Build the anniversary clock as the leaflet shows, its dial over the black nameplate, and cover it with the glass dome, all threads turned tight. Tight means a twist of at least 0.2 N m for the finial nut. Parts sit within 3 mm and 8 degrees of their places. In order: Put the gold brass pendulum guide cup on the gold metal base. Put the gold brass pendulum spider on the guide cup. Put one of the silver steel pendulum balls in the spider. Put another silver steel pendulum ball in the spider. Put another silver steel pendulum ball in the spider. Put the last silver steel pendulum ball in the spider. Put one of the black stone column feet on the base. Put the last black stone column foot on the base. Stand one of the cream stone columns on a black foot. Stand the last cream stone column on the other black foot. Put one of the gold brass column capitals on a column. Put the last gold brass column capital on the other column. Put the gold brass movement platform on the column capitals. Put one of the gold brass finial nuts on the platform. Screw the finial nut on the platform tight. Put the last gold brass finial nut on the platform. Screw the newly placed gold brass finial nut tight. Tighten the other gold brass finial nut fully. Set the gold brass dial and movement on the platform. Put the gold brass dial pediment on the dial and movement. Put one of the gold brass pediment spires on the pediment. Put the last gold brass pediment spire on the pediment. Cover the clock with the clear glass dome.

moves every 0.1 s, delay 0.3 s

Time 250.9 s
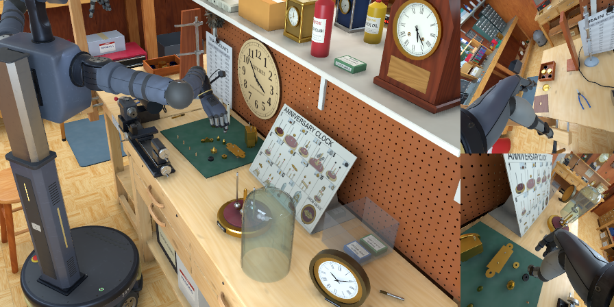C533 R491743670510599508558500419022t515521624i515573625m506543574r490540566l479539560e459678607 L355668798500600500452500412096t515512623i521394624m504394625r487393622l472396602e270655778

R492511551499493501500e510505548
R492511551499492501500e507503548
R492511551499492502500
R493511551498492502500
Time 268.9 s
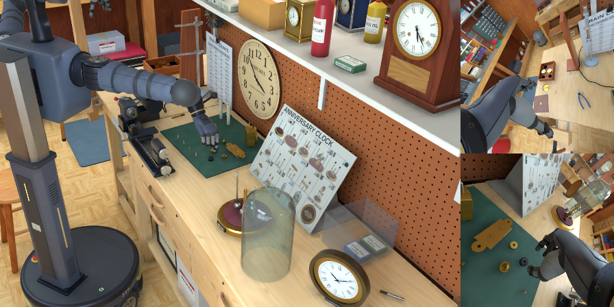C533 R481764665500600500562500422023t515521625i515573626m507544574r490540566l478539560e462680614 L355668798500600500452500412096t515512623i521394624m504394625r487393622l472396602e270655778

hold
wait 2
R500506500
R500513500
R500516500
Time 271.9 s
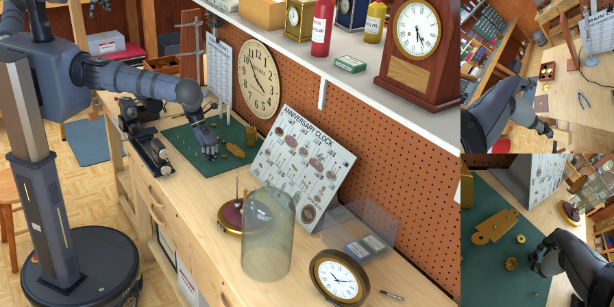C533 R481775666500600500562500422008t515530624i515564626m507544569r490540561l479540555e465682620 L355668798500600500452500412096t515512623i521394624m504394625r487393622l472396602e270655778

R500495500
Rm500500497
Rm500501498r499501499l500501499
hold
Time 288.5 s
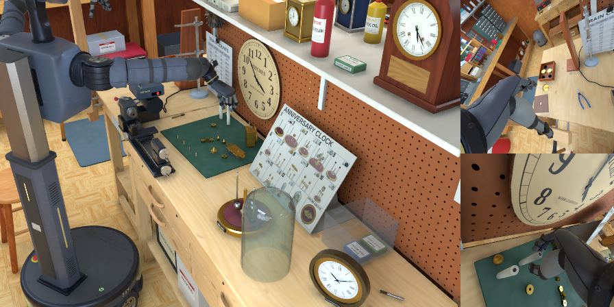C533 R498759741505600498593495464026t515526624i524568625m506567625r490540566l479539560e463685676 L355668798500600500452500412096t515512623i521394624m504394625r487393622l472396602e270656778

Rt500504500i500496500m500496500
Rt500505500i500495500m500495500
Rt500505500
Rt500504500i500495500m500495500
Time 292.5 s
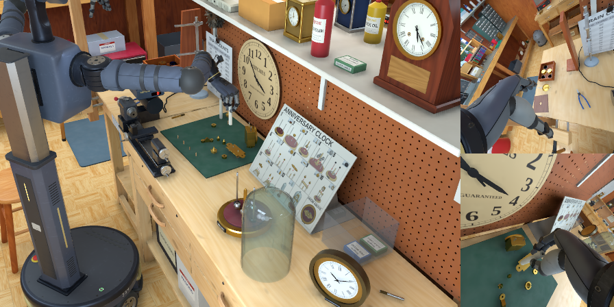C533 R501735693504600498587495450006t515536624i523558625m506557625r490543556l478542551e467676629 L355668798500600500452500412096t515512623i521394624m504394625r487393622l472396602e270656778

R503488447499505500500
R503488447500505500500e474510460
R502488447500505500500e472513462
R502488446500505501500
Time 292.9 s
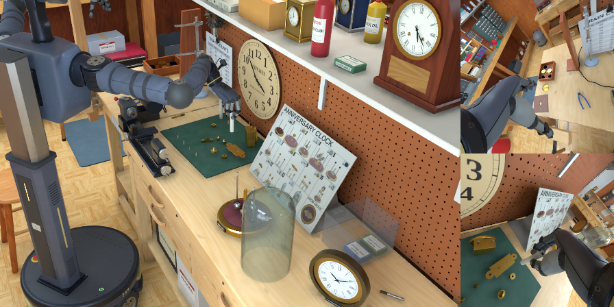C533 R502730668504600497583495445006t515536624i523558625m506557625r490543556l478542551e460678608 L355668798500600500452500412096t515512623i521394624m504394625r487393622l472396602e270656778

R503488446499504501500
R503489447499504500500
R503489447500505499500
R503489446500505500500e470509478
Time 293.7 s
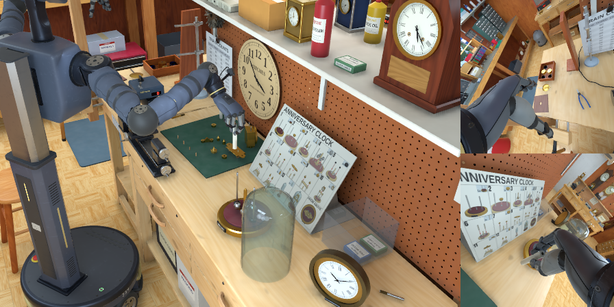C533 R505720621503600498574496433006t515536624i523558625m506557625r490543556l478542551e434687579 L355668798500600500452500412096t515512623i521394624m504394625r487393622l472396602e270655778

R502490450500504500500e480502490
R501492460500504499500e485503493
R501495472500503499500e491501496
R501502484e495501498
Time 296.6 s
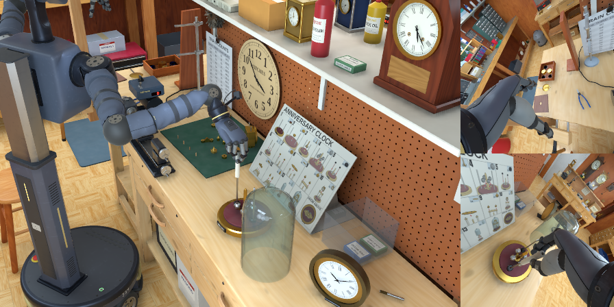C533 R506726586503600496567495426006t515536624i523558625m506557625r490543556l478542551e416691570 L355668798500600500452500412096t515512623i521394624m504394625r487393622l472396602e270656778

R500528500e498508501
R500528500
R500524500
R500519500
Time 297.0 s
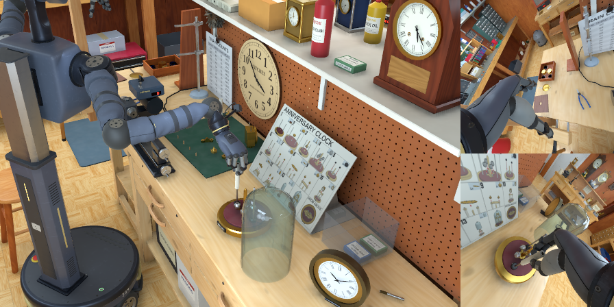C533 R507738586503600497567495426006t515536624i523557625m506557625r490543556l478542551e415694571 L355668798500600500452500412096t515512623i521394624m504394625r487393622l472396602e270655778

R500515500m500495498
R500511500
R500505500
hold
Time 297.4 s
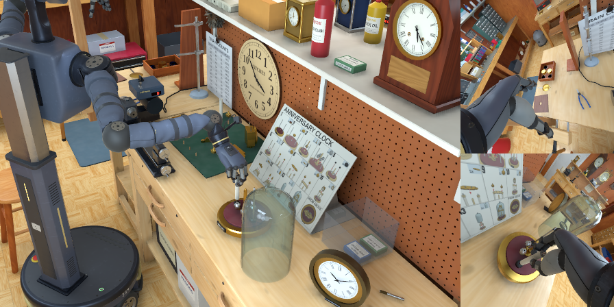C533 R507749586503600497567495426006t515536624i523557625m506557625r490543556l478542551e415697571 L355668798500600500452500412096t515512623i521394624m504394625r487393622l472396602e270656778

hold
Rt500506498i500497499m500498499
Rt500499500i500499500m500499500
Rt500498500i500502500m500502500
Rt500497500i500503500m500503500
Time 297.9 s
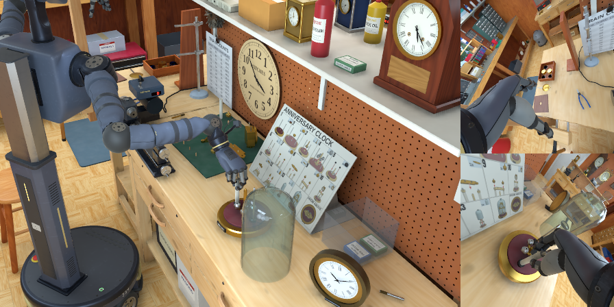C533 R507752586503600496567495426007t515536624i523557625m506557625r490543556l478542551e415698571 L355668798500600500452500412096t515512623i521394624m504394625r487393622l472396602e270656778

Rt500497500i500504500m500504500
Rt500495500i500506500m500506500r500499502l500499501
Rm500505500r500496503l501497503
Rr500499505l501498505
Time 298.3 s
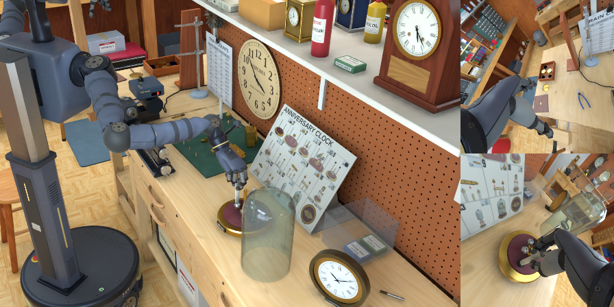C533 R507752586503600496567495426011t515533624i524559625m506559625r490543556l478542551e415698571 L355668798500600500452500412096t515512623i521394624m504394625r487393622l472396602e270656778

Rr500499503
Rr500501505l500500503
Rr500499505l500501503
Rr500499505
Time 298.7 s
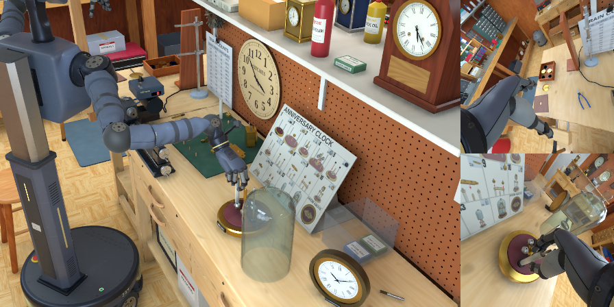C533 R507752586503600496567495426021t515528624i524565625m506565625r490541560l479539555e415698571 L355668798500600500452500412096t515512623i521394624m504394625r487393622l472396602e270656778

Rr500500502l500500502
Rr500500501
R500496500
R500488500l501500501
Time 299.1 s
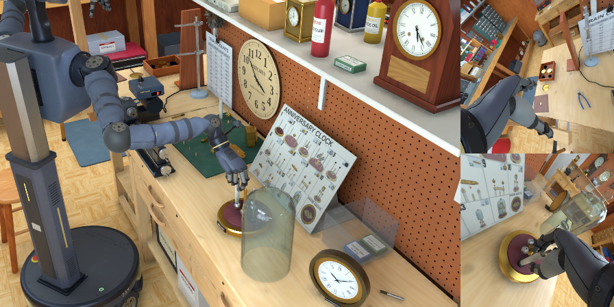C533 R507752586503600496567495426022t515528624i524565625m506565625r490540565l478540558e415698571 L355668798500600500452500412096t515512623i521394624m504394625r487393622l472396602e270656778

R499483501
R499481501
R500474502
R500463505e502493499
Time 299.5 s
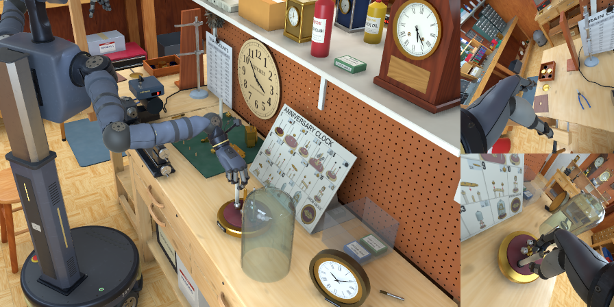C533 R507750586503600497567495426022t515528624i524565625m506565625r490540566l478539559e415697571 L355668798500600500452500412096t515512623i521394624m504394625r487393622l472396602e270656778

R499462511500499500500t500498500i500502500m500502500
R498470519
R498481522500499500500
R498492519
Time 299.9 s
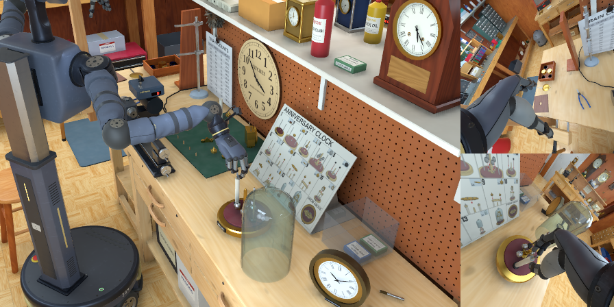C533 R506737587503600497567495426022t515528624i524565625m506565625r490540566l479539559e415694571 L355668798500600500452500412096t515512623i521394624m504394625r487393622l472396602e270656778

R498500523500499500500
R497503534500498500500
R496504544500498500500e520501510
R495504551500497500500e524502513
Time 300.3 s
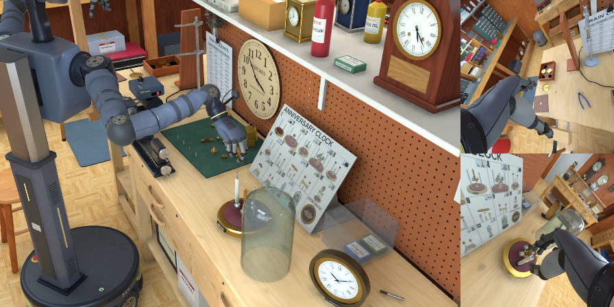C533 R505728596504600497568495427026t514526624i524567625m506567625r490540566l479539559e420691572 L355668798500600500452500412096t515512623i521394624m504394625r487393622l472396602e270656778

R495504554500497501500
R495504554500497501500
R495505553
R494505553501498500500
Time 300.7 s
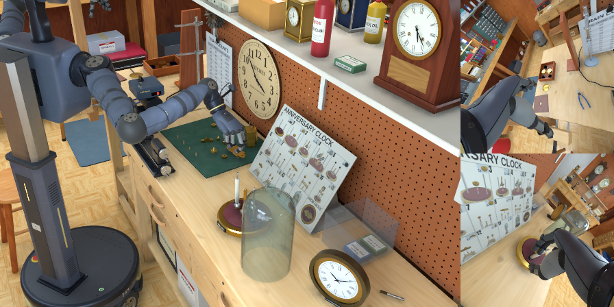C533 R504730613504600497570495429026t514526624i524567625m506567625r490540566l479539559e427692576 L355668798500600500452500412096t515512623i521394624m504394625r487393622l472396602e270656778

R494505554501497500500
R495505554500497500500
R495505553500497501500
R494505553500497501500
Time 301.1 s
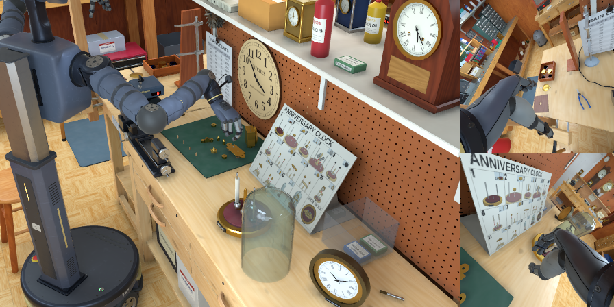C533 R501732637504600497573495432026t514526624i524567625m506567625r490540566l479539559e441688586 L355668798500600500452500412096t515512623i521394624m504394625r487393622l472396602e270656778

R494505553500497500500
R494505553500497500500
R495505554501497500500
R495505554e518485551
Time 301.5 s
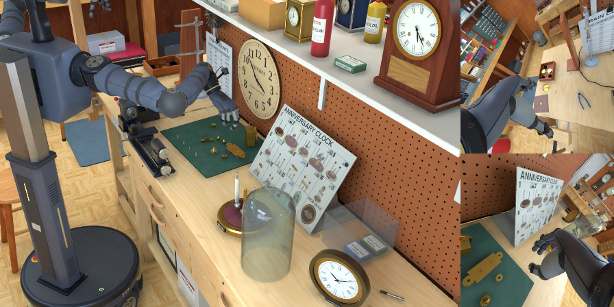C533 R499735664504600496576495435026t514526624i524567625m506567625r490540566l479539559e459680607 L355668798500600500452500412096t515512623i521394624m504394625r487393622l472396602e270656778

R495505553500498500500e514485553
R495506553500497500500e510489554
R494505554501497500500e506494553
R494506553500497500500e502495553
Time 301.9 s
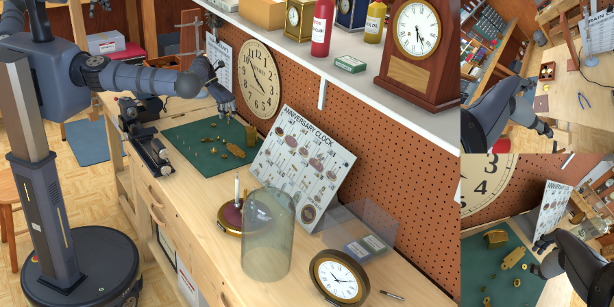C533 R497737685504600497578495438026t514526624i524567625m506567625r490540566l479539559e466675624 L355668798500600500452500412096t515512623i521394624m504394625r487393622l472396602e270655778

R495506553500497500500e498496554
R495505553501497500500
R494506553501497500500
R494507553500497500500
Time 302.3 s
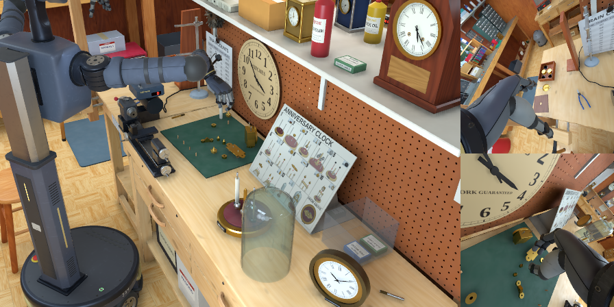C533 R494740709504600497581495441026t514526624i524567625m506567625r490540566l479539559e469671648 L355668798500600500452500412096t515512623i521394624m504394625r487393622l472396602e270655778

R494507552500497499500
R495506551501497499500e481505548
R496505544
R496503532500498500500
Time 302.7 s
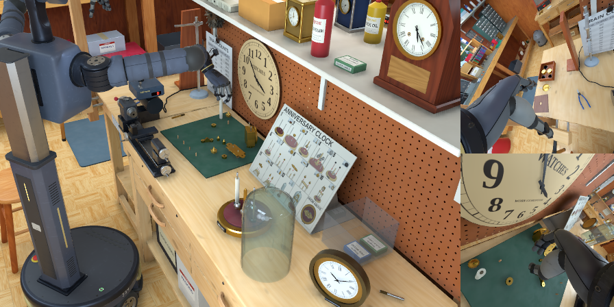C533 R492743735504600496583495445026t514526624i524567625m506567625r490540566l479539559e463673677 L355668798500600500452500412096t515512623i521394624m504394625r487393622l472396602e270656778

R498506520
R500510511
R500513505
R500514502
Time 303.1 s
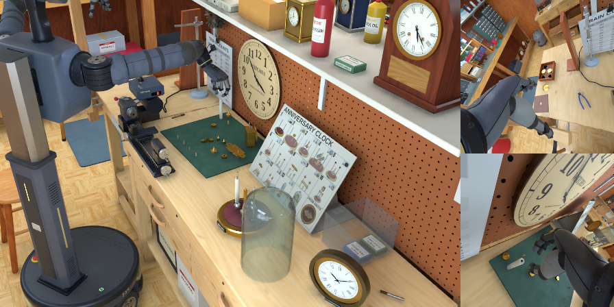C533 R490745753504600496585495448026t514526624i524567625m506567625r490540566l479539559e456676692 L354668798500600500452500412096t515512623i521394624m504394625r487393622l472396602e270656778

R500511500
hold
hold
R500499500
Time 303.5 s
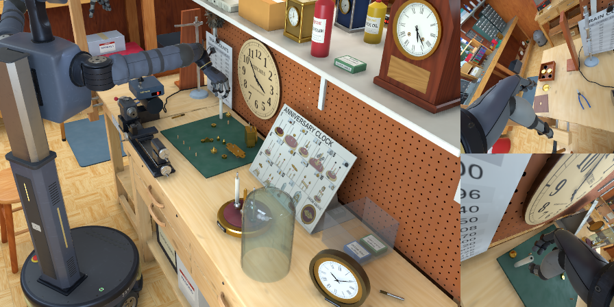C533 R490750755504600497585495448026t514526624i524567625m506567625r490540566l479539559e454679694 L355668798500600500452500412096t515512623i521394624m504394625r487393622l472396602e270656778

hold
R500503500
R500509500
R500514500
R500516500
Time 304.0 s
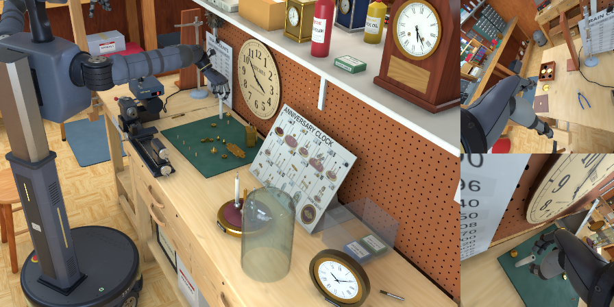C533 R490752755504600497585495448026t514526624i524567625m506567625r490540566l479539559e454680694 L355668798500600500452500412096t515512623i521394624m504394625r487393622l472396602e270656778

R500515500
R499513500
R499509500
hold
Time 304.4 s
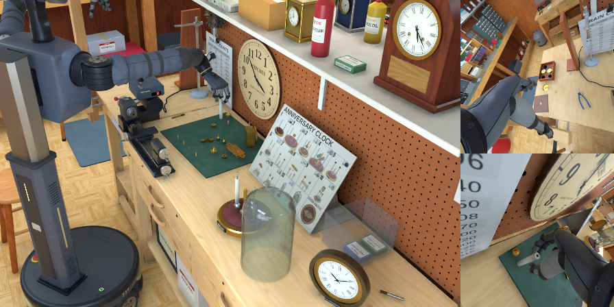C533 R490757755504600497585495448026t514526624i524567625m506567625r490540566l479539559e453683695 L355668798500600500452500412096t515512623i521394624m504394625r487393622l472396602e270656778

hold
Rt501504500i500496500m500496500
Rt501505500i500495500m500495500
Rt500505500
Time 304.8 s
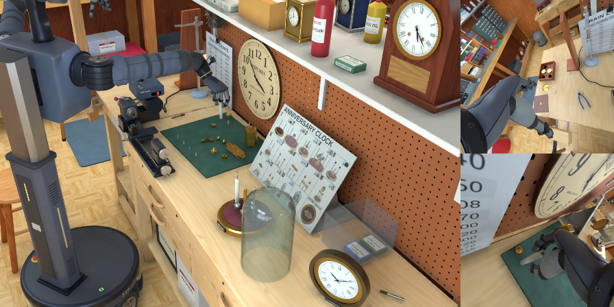C533 R490761755504600497585495448026t514526624i524567625m506567625r490540566l479539559e452686696 L355668798500600500452500412096t515512623i521394624m504394625r487393622l472396602e270656778

Rt500504500i500495500m500495500
Rt500504500i500495500m500495500
Rt500504500i500495500m500495500
Rt500504500i500495500m500495500
Rt500499500i500495500m500495500
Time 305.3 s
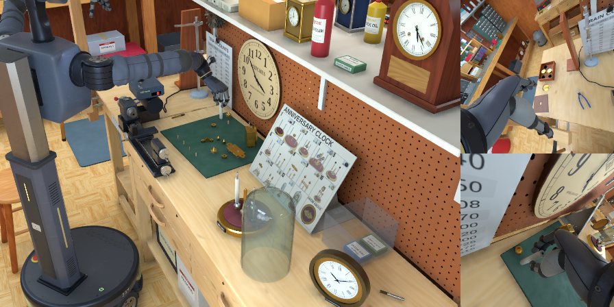C533 R490761755504600497585495448015t515531624i524562625m506562625r490540566l479539559e452686695 L355668798500600500452500412096t515512623i521394624m504394625r487393622l472396602e270656778

Rt500504499i499498499m500498499
R500501500t501510497i499497498m500497498r500500497l500500498
Rt501516495i499497498m500497497
R500498500t501514495i499495498m500496497r500500497l500500497
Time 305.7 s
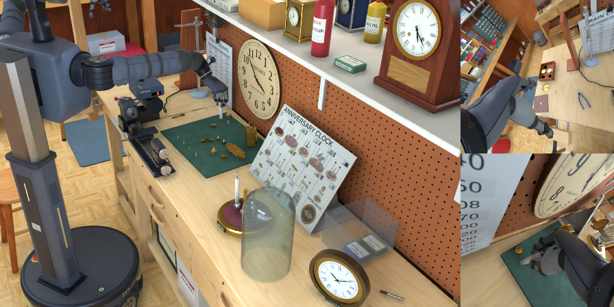C533 R490761755504600497585495448009t515533625i524557626m506557626r490540566l479539559e453686695 L355668798500600500452500412096t515512623i521394624m504394625r487393622l472396602e270656778

R500494500t501512496i499493498m500494497r500500497
R500489500r500500497l501501498
R500486500r500500497l501501498
R500486500r500500497l500501498e502489498
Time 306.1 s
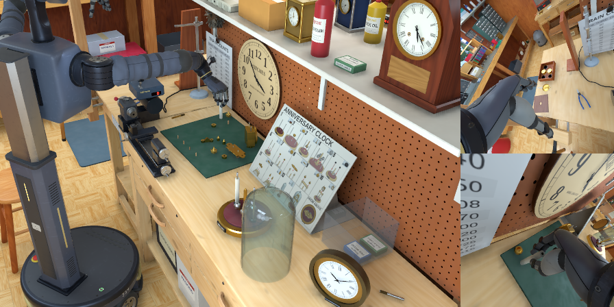C533 R490761755504600497585495448006t515536624i524558625m506557625r490540563l479540557e453686695 L355668798500600500452500412096t515512623i521394624m504394625r487393622l472396602e270656778

R499487500
R500491500r500501497l500500498
hold
Rl500501498
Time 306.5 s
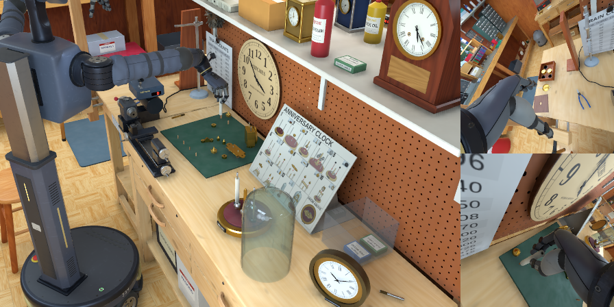C533 R490756755504600497585495448006t516536624i525557625m506557625r490540560l479541554e453682695 L355668798500600500452500412096t515512623i521394624m504394625r487393622l472396602e270656778

hold
R499499500r499501499
R499493500
R500487499
R501485497r500502499l500500499
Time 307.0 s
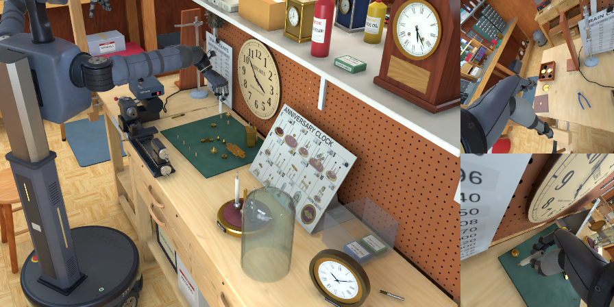C533 R490754755504600497585495448006t516536624i525557625m506557625r490541557l478541552e454681694 L355668798500600500452500412096t515512623i521394624m504394625r487393622l472396602e270656778

R501486493
R502489486
R504493478500501500500
R506493465500502500500
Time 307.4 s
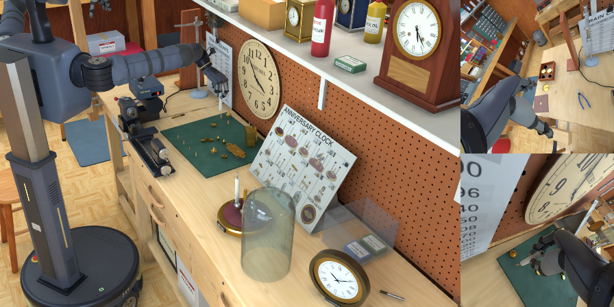C533 R490749755504600497585495448006t516536624i525557625m506557625r490542556l478542552e455679693 L355668798500600500452500412096t515512623i521394624m504394625r487393622l472396602e270656778

R507490453500502500500e520486457
R508489447500502500500
R508489447500503500500
R508490447
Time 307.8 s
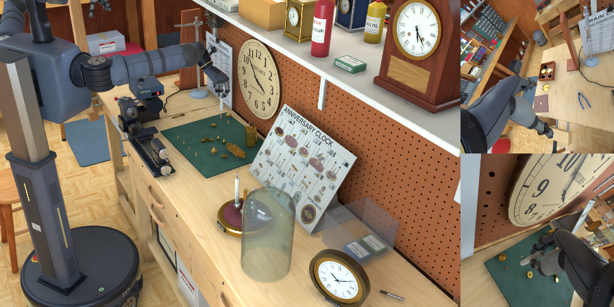C533 R491745745505600497584494447006t516536624i525557625m506557625r490543556l478542551e461675683 L355668798500600500452500412096t515512623i521394624m504394625r487393622l472396602e270656778

R509489447500502501500
R509490446500503501500
R508490447499503500500e500498447
R508489447499502500500e497502450
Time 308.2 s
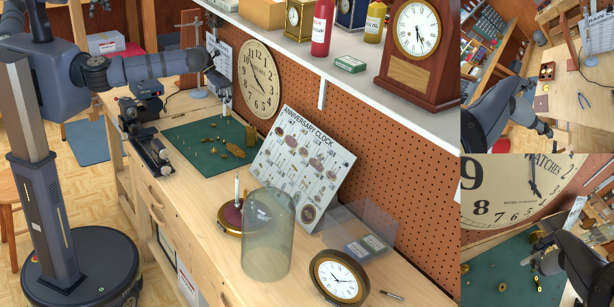C533 R495740721505600497583494444006t516536624i525557625m506557625r490543556l478542551e468671660 L355668798500600500452500412096t515512623i521394624m504394625r487393622l472396602e270656778

R508489447499502500500e493506446
R508490447500503500500
R508490447500503500500
R509490447499502500500
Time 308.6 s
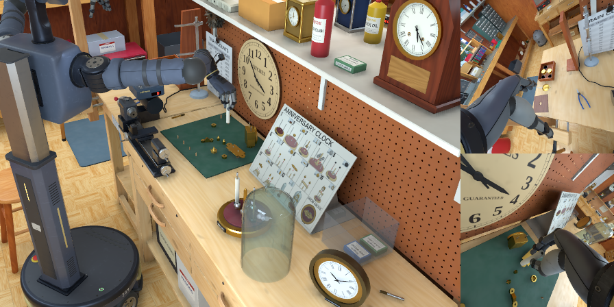C533 R499735695504600497580495441006t516536624i525557625m506557625r490543556l478542551e467672630 L355668798500600500452500412096t515512623i521394624m504394625r487393622l472396602e270656778

R509490447499502500500
R508491447500503500500
R508490447500503500500
R508490447499502500500t501511497i498492497
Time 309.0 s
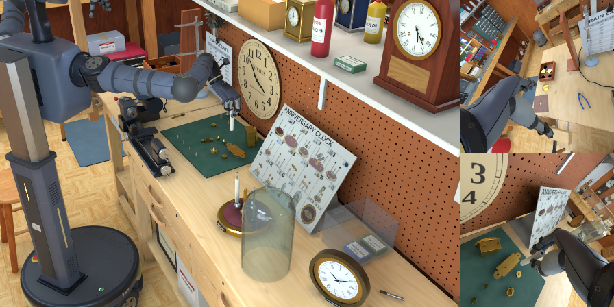C533 R503731674504600497578495438006t516536624i525557625m506557625r490543556l478542551e462678613 L355668798500600500452500412096t515512623i521394624m504394625r487393622l472396602e270656778

R508491447499502500500
R508491447500503500500e472517472
R509490446500503499500e473516477
R509490447499502499500e474512479
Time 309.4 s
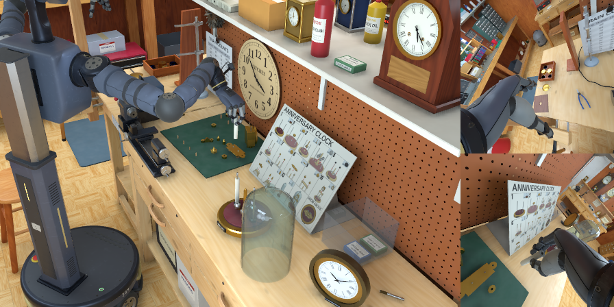C533 R506727650504600497576495435006t516536624i524557625m506557625r490543556l478542551e451686595 L355668798500600500452500412096t515512623i521394624m504394625r487393622l472396602e270656778

R508491447499502500500
R508491447500503500500
R508491447500503499500
R508491447500502499500
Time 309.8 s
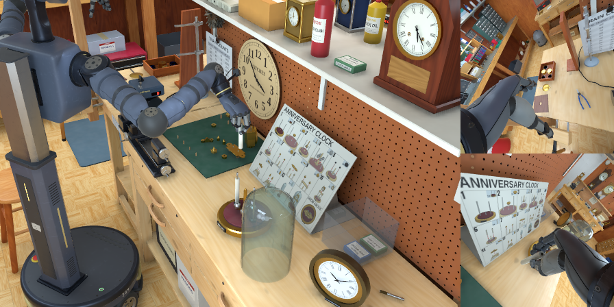C533 R510723626504600497574495433006t515535624i524556625m506557625r490543556l478542551e438692584 L355668798500600500452500412096t515512623i521394624m504394625r487393622l472396602e270656778

R508491446499502500500e484504491
R508491447499503500500
R509491448500503499500
R508491448500502499500
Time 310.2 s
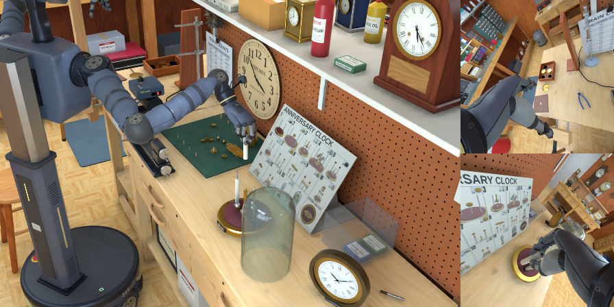C533 R514719603504600497571495430006t515535624i524556625m506557625r490543556l478542551e429694578 L355668798500600500452500412096t515512623i521394624m504394625r487393622l472396602e270656778

R507492450499502500500
R506494461499502500500
R505496473
R503503485500501499500
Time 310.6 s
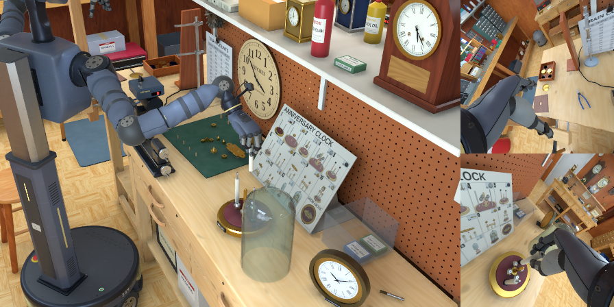C533 R518714576504600497568495427006t515535624i524556625m506557625r490543556l478542551e425693575 L355668798500600500452500412096t515512623i521394624m504394625r487393622l472396602e270656778

R501509492
R500513496
R500513499
R500508501
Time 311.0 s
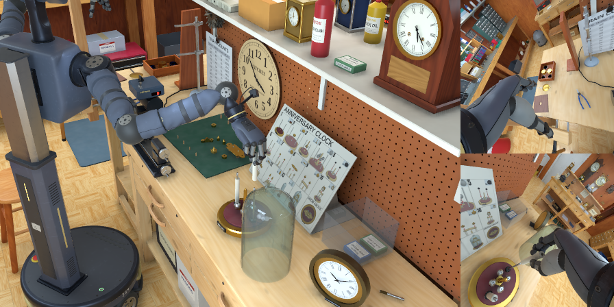C533 R520714566504600497567495426006t515535624i524556625m506557625r490543556l478542551e425692575 L355668798500600500452500412096t515512623i521394624m504394625r487393622l472396602e270656778

hold
hold
hold
Rt502513496i498493498
